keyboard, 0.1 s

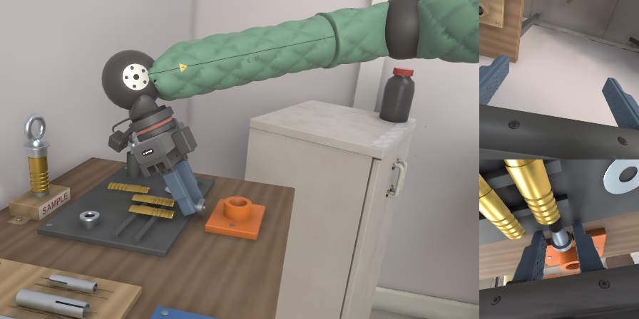R -53 285 593, 47 88 -9, 19 0 98, 32. L -331 64 -20, 0 100 0, -16 0 -99, 110. Base. Camera 302, 3 33 94, 100 -9 0

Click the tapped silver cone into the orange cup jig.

R> d1 x23
